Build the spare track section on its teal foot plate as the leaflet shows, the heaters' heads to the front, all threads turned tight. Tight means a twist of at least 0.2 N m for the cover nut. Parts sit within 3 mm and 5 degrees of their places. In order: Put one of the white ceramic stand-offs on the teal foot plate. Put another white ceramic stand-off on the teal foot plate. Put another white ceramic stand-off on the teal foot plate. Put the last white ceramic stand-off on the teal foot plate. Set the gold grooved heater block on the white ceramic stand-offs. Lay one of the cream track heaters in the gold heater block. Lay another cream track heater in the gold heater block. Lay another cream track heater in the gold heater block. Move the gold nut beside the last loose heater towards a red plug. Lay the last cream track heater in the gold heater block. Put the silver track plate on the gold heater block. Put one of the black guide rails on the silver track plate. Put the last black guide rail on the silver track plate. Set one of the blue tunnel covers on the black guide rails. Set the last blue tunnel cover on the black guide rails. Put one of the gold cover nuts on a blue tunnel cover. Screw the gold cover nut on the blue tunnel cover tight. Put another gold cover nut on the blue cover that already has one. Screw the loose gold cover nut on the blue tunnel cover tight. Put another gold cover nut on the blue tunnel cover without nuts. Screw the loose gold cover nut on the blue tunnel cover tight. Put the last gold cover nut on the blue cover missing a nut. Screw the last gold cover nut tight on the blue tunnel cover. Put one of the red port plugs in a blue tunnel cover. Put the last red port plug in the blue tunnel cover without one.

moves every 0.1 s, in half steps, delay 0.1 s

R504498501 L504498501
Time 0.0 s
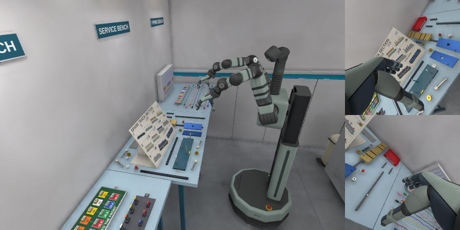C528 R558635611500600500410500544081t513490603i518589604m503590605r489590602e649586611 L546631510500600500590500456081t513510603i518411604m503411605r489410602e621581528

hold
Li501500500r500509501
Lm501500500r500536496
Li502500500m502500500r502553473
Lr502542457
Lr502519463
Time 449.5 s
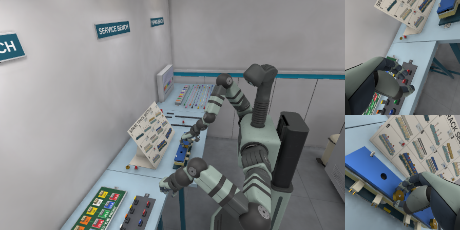C528 R512688490500600500409500542016t507524604i520552605m504553605r492536547e570587505 L486670388499600500575501434024t513479604i519443605m505443605r492466555e554638336

R499498497500512500500
R499498497500530500500
R499498497498542499500
R499498497498544499500
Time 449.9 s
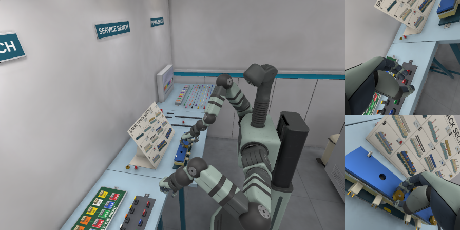C528 R512688491500600500414500551016t508524604i519552605m504553605r492536547e569587502 L487670389499600500575501434024t513479604i519443605m505443605r492466555e554638336

R499498497500536500500
hold
hold
hold
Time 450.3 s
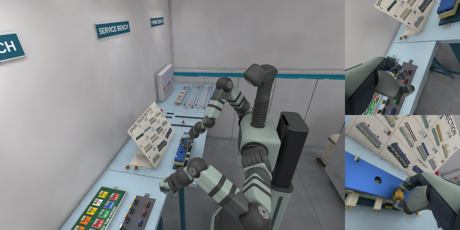C528 R512688491500600501428499569016t509524604i519553605m504553605r492536547e568589496 L486670388499600500575501434024t513479604i519443605m505443605r492466555e554638336

R497498497498502499500
R497498497498512499500e485510505
R497498497498532499500e473520503
R496498499498552499500
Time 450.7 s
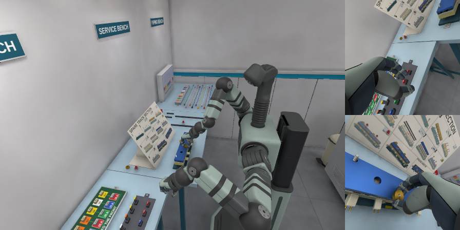C528 R512688491500600500432500573016t510524604i519553605m504553605r492536547e565591497 L487669388499600500575501434024t513479604i519443605m505443605r492466555e554638336

R494498498499568502500e461540479
R496498499499570502500e450552492
R496498500498562499500e451552499
R496498500498544499500i498486494e467538498
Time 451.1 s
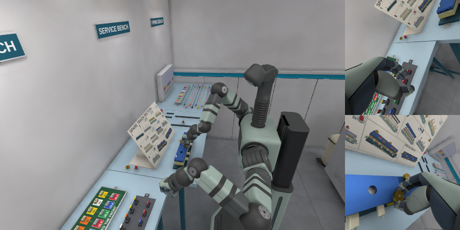C528 R512688491499600501466499594015t505525603i520552605m504553605r492536547e559597495 L487670388499600500575501434024t513479604i519443605m505443605r492466555e554638336

hold
Rt521528488i498485494m500492496
hold
R493498497
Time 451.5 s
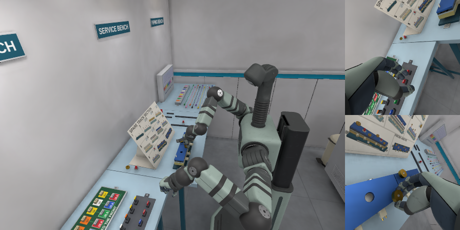C528 R512688491500600501484499599013t505526603i520552605m504550603r492536547e555602495 L487669388499600500575501434024t513479604i519443605m505443605r492466555e554638336

Rt512514496i498492497m500496498
Rt500499500i499500500m500499500
Ri500501500m500501500
hold
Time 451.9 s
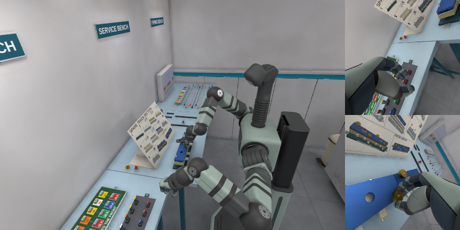C528 R512688491500600501484499599015t503525603i520553605m504551604r492536547e555602495 L487670388499600500575501434024t513479604i519443605m505443605r492466555e554637336

Rt503500500i500501500m500500499
Rt503500500i500501500m500500499
Rt504496500i500504500m500503500
Rt508492501i500508500m501509500r500499504
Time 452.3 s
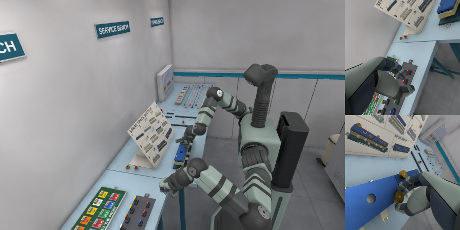C528 R511687491500600501485499599020t503522603i520555605m504554604r492536547e555602494 L486670388499600500575501434024t513479604i519443605m505443605r492466555e554638336

Rt510491501m501511500r500498505
Rt506496501m502509501r500498506
Ri500502500m501502501r500499505
Rt501501500
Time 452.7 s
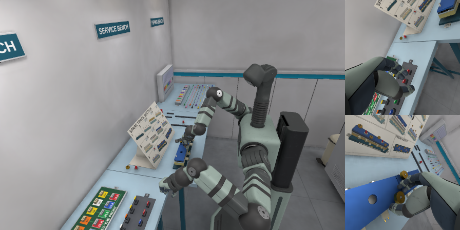C528 R511687491500600500485500599037t512514604i520562605m505565605r492534553e555602495 L486670388499600500575501434024t513479604i519443605m505443605r492466555e554638335

R504498501500488500500
R506500502500468500500e519476505
R507500503500444500500
R507498503500426500500
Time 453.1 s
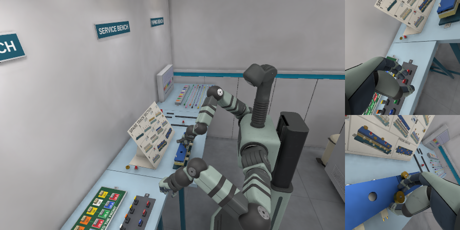C528 R511688491500600500474500596036t512515604i520563605m505563605r492534555e557599495 L486670388499600500575501434024t513479604i519443605m505443605r492466555e554638336

R504498501498416499500
R502498501498412499500
R502500501500412500500
R502500501499412502500
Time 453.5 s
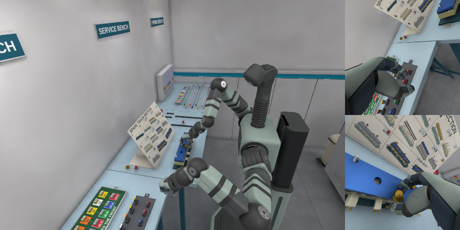C528 R512688491501600500423500564036t513515604i520563605m505563605r492534555e563592507 L486670388499600500575501434024t513479604i519443605m505443605r492466555e554638336

R502498501497420501500
R503498503500434500500
R503498503500456500500
R502500501500480500500
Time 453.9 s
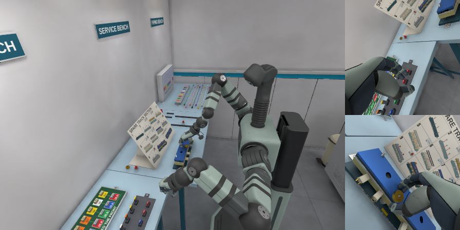C528 R512688491500600500400500506036t513515604i520563605m505563605r492534555e568593529 L486670389499600500575501434024t513479604i519443605m505443605r492466555e554638336

hold
hold
hold
R505498504t500503500i500498500m500497500
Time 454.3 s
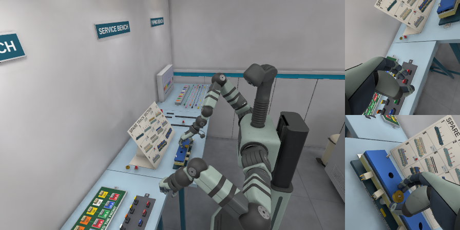C528 R512688490500600500400500501036t513515604i520563605m505563605r492534555e568593530 L486670388499600500575501434024t513479604i519443605m505443605r492466555e554638335

R507498505t500505500i499498500
R505498504t501518497i499491499m500492498r500501499
Rt500501500i500498500m500498500r500500501
Rt500500501i500497501m500497501r500500501
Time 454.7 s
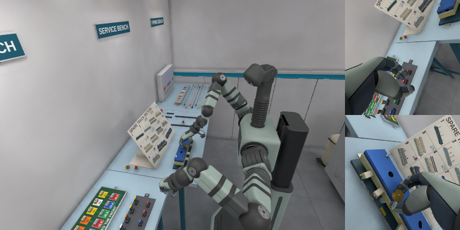C528 R512688491500600499400500501021t513524603i519557605m505558604r492534555e569593531 L486670388499600500575501434024t513479604i519443605m505443605r492466555e554638336

Rt500495501i500502500m500497501
Ri500501500m500495500
Rm500495500
Rm500497500
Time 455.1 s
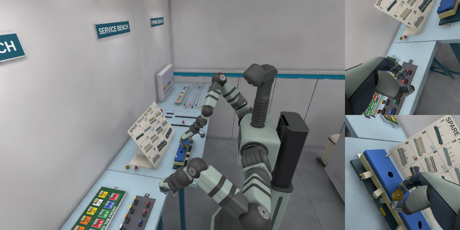C528 R512687491500600499400500501025t513519604i520559605m505555605r492534556e569593531 L486670388499600500575501434024t513479604i519443605m505443605r492466555e554638336

Rt501517496i499492498m500493497r500500499
Rt503532488i498485496m499486493r500500497
Rt505538480i498481493m499481489
Rt504530486i499486495m499484491r500500498
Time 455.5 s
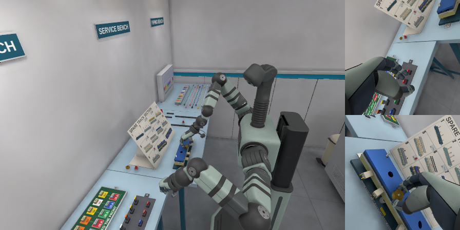C528 R512688491500600500400500501016t512525603i519555604m505553605r492534554e569593531 L486670388499600500575501434024t513479604i519443605m505443605r492466555e554638336

R502498501500504500500t505529487i499485495m501484492r500500498
R500498500500516500500t506532484i498483493m502483491r500500498e491500479
R501498498500532500500t505532485i497484494m500483492r500500498
R501498496500548500500t506533483i497484494r500500498
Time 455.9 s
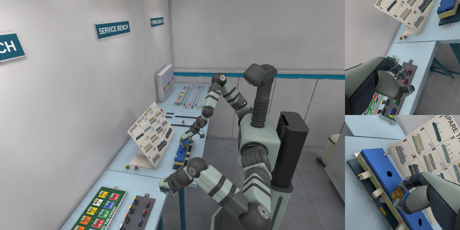C528 R512688491500600500400501509015t511525604i521554604m506552604r492534551e568593529 L486670389499600500575501434024t513479604i519443605m505443605r492466555e554638336

R501498496500558500500t508536480i497483493m499480490r500500498
R499498497499562502500t510536480i497482493m502483490r500500498
R499498497499564502500t512535481r500501498
R499498497500564500500t515535481m501482490
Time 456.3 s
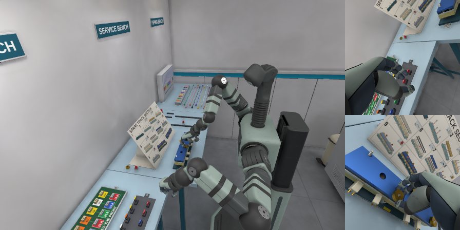C528 R512688491500600500416500555011t503528602i522552604m503551604r492534548e564591510 L486670388499600500575501434024t513479604i519443605m505443605r492466555e554638336

R498498499500562500500
R498496499500554500500t521533481r500501499
R498496499500542500500t517535481i495483493m500478489
R496496494499524502500
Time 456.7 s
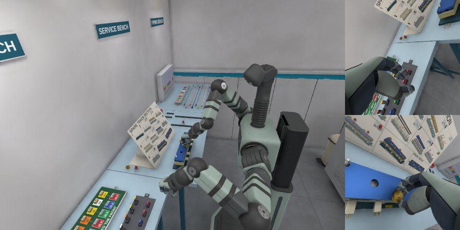C528 R512688491500600500441500581005t500532600i521551604m504549604r492535547e562594501 L487669389499600500575501434024t513479604i519443605m505443605r492466555e554638336

R495496490
Rt514519489i498483493m498482490
Rm498481490
Rt513513493i498485493m497480489r500501500
